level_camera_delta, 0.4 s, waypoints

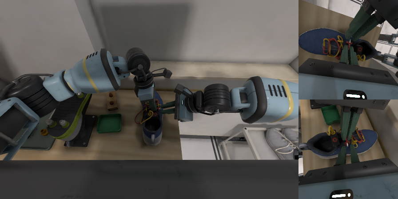R 62 439 268, -67 70 26, 13 -23 97, 14. L 19 431 275, 27 94 -20, -5 -19 -98, 4. Base. Head 0 54. Camera 1350, 0 81 59, 100 0 0

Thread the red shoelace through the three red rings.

R499502501 L504501499500500500496 B500500500
